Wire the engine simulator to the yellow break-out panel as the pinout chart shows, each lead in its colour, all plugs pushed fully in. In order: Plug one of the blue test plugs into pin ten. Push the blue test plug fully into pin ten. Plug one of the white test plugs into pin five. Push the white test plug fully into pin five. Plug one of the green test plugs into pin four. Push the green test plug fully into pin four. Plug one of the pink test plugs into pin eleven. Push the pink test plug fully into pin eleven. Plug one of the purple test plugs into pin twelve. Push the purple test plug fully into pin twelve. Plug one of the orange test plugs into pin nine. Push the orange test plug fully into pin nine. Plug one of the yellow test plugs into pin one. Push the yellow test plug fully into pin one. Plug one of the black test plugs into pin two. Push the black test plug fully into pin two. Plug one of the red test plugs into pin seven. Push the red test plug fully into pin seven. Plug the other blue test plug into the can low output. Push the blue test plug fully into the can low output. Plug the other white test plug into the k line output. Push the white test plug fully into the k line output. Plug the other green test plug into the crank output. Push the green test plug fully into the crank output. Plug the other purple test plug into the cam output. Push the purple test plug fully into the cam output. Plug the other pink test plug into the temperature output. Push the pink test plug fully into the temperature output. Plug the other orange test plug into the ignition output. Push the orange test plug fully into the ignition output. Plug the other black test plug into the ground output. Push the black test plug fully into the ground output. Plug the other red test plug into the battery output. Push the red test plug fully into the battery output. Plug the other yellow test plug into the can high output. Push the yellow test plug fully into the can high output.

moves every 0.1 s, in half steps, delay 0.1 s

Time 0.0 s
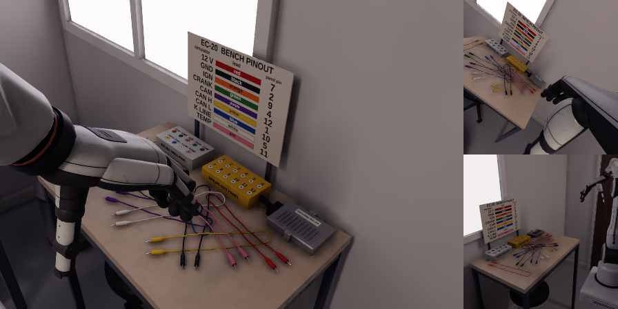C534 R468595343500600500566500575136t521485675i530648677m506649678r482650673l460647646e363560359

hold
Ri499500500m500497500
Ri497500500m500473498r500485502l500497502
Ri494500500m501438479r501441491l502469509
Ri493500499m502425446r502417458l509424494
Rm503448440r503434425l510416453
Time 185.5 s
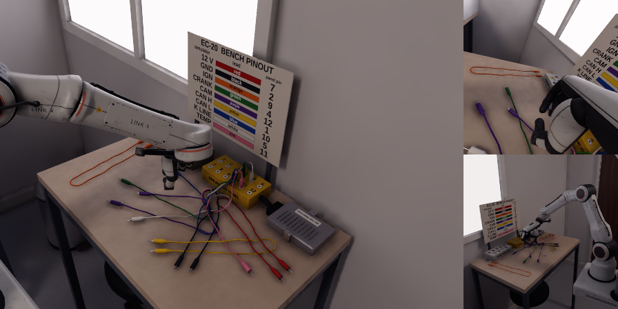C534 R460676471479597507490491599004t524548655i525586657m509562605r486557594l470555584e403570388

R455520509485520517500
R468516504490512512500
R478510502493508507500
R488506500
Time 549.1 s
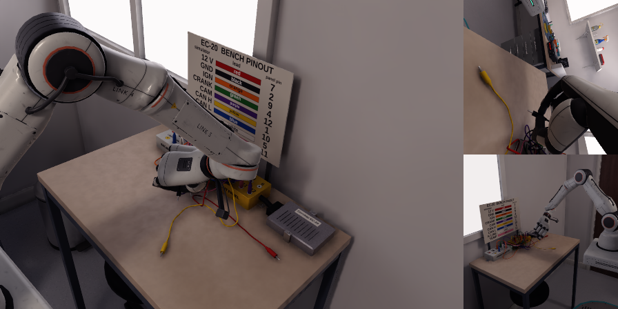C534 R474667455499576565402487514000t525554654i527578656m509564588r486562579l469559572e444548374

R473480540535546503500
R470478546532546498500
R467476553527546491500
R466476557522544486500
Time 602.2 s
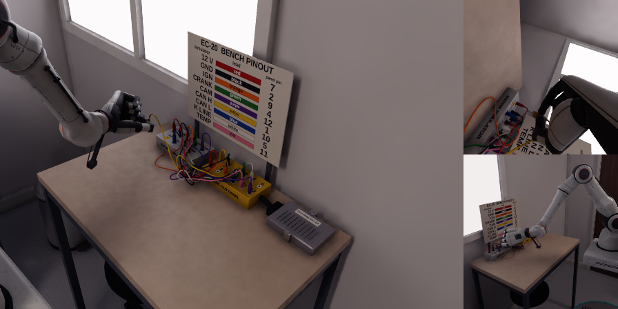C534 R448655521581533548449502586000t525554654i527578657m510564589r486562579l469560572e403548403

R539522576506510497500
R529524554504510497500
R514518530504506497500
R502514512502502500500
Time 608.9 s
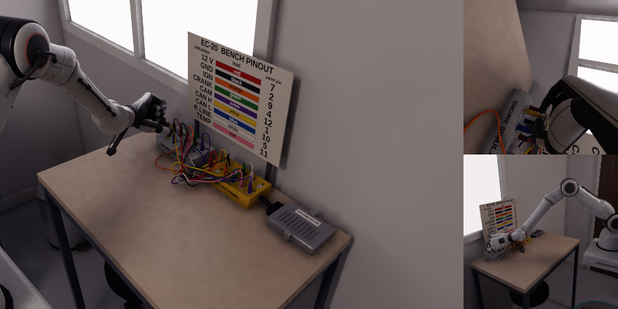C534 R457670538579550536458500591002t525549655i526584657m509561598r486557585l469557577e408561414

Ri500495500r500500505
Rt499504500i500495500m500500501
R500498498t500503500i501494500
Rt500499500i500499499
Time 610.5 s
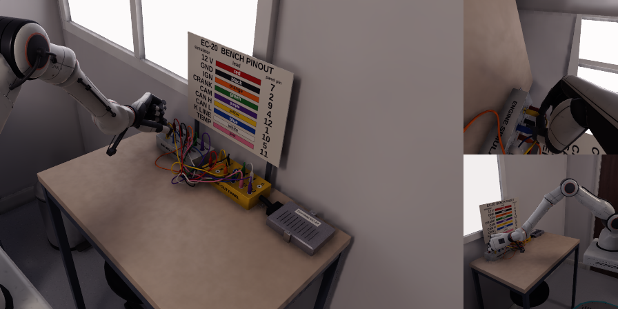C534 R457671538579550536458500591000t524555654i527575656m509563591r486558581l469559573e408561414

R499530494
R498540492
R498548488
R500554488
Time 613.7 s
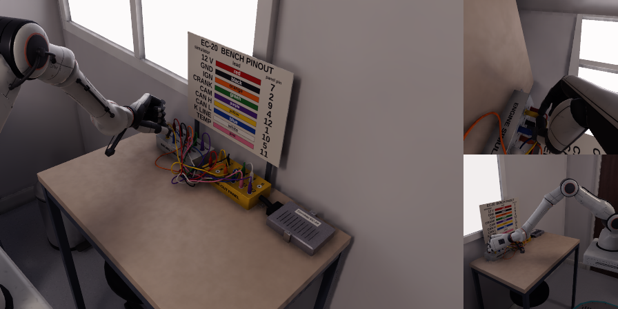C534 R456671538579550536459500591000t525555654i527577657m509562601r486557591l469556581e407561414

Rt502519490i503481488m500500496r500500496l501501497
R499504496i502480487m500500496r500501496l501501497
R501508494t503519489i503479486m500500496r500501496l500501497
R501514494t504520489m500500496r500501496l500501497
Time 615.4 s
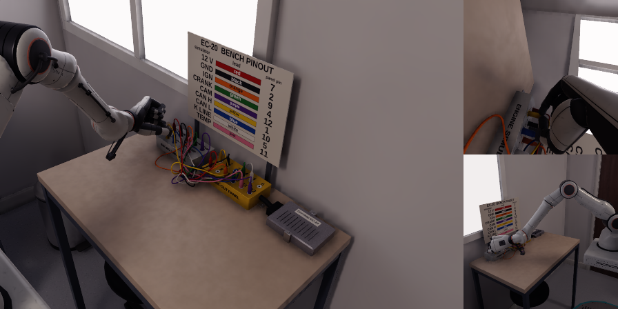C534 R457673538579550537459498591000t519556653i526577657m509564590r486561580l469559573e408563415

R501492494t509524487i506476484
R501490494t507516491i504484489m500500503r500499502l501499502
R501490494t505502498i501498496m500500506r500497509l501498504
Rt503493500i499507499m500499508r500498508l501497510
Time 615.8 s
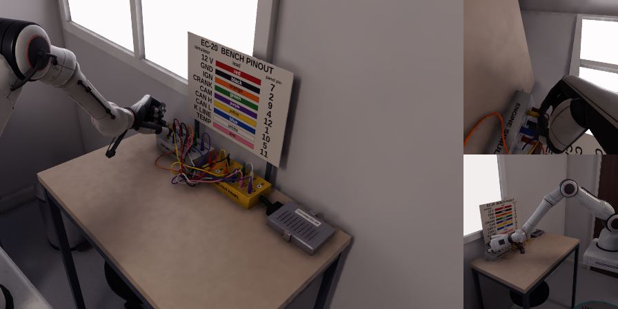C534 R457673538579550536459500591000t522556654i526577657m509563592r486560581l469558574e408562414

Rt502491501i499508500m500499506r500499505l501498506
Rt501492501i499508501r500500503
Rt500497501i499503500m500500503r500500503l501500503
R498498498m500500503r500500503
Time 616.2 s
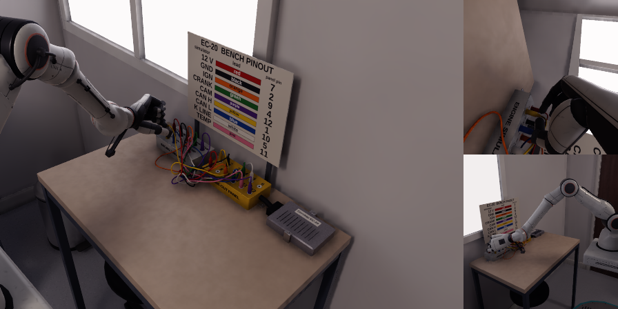C534 R457672537579550536459500591004t524548654i525585657m509562599r486558589l469556581e408561414

R493494495i500499500m500500503r500500503
R484486489t500501500m499500503l500500501
R470474481m499500503r500499502l500500501
R456466474m500500503
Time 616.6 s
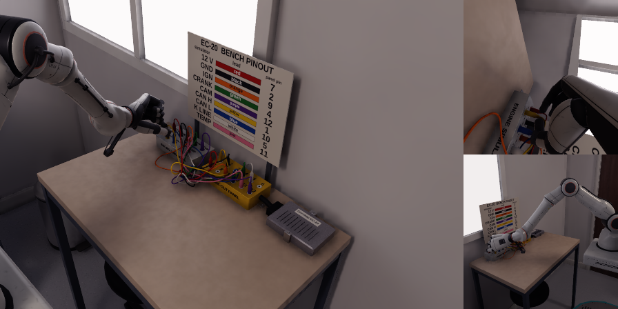C534 R454670536579550536459500591004t524548655i525586657m509562603r486558593l470556584e406558412

R441454460
R430448444
R425440427
R427440416t500496500i500503500
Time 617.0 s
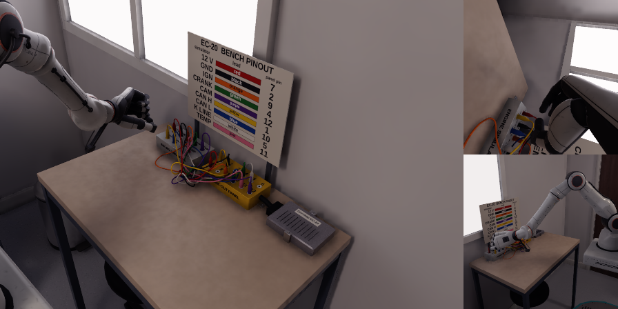C534 R441660527578550536458499591004t525548655i525586657m509562605r486557594l470556585e398546402

R428440412t500491500i499508500
R430442412t499486500i498513500
R437448418t497484507i497516507
R448456429t495488509i498509507
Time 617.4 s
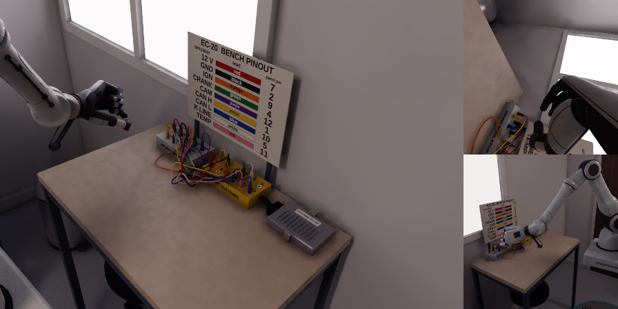C534 R425647508578550537458499591021t524537655i524597657m509562605r486557594l470556585e392534383

R464470450i498507508
R477482468t497498503
R491492483t499499502
hold
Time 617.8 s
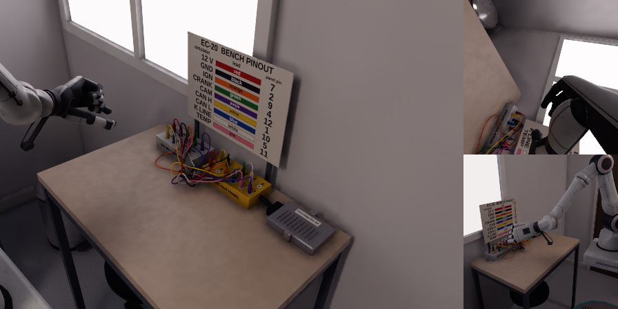C534 R418642498578550536458499591036t519527664i521607667m509562605r486557594l470556585e390530375

Rt502499501
hold
Rt502499500
hold
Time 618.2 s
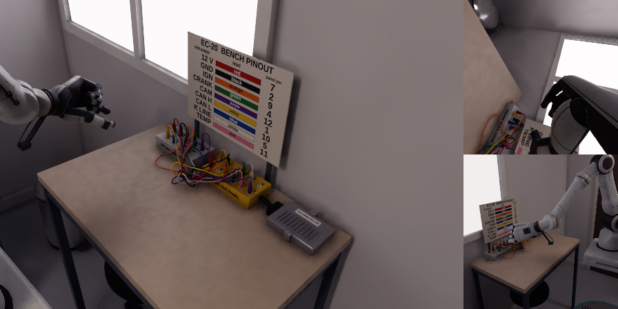C534 R418642498579550536459500591037t521526666i521607667m509562605r486557594l470556585e390530375

hold
hold
hold
hold
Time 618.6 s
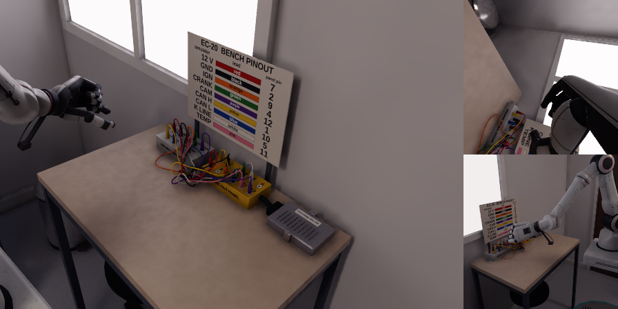C534 R418642498579550536459500591037t522526665i521607667m509562605r486557594l470556585e390530375

hold
hold
hold
hold
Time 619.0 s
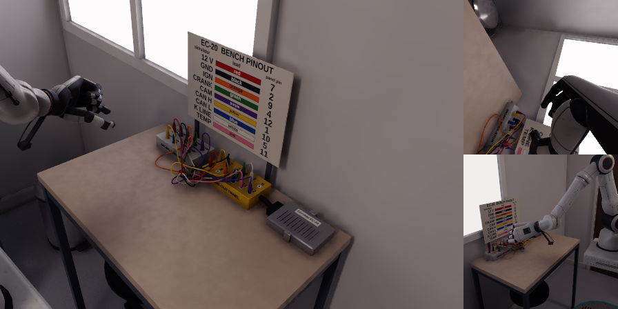C534 R418642498579550536459500591037t522526665i521607667m509562605r486557594l470556585e390530375

done
